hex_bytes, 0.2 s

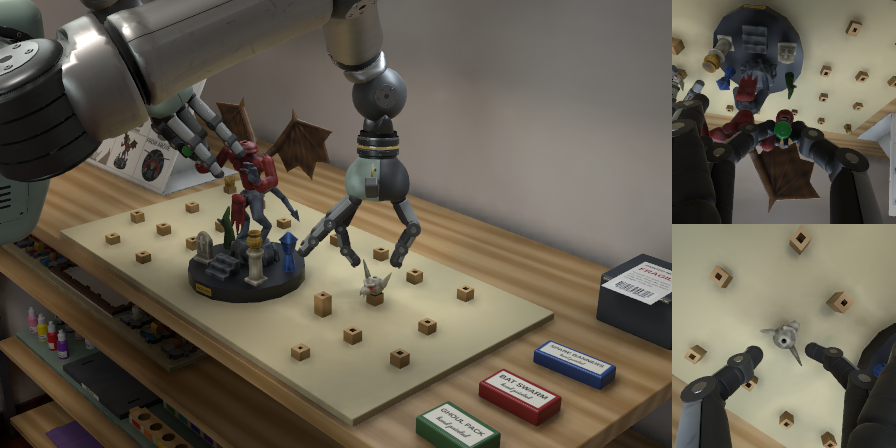R 57 552 1198, -1 98 -18, -100 0 6, 42, tips 0 -31 145, 23 103 129, 0 29 147, -23 102 129. L -216 420 1288, 32 89 31, -75 4 66, 11, tips 0 14 145, 23 -78 145, 0 -14 146, -23 -82 144. Base. Camera 638, 0 39 92, 100 0 0

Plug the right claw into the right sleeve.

7FB7FC803800800800AAE80080080080080080080080080080080080080F7FB7E18057DC801FFF800800800800800800800800800800800800800800800
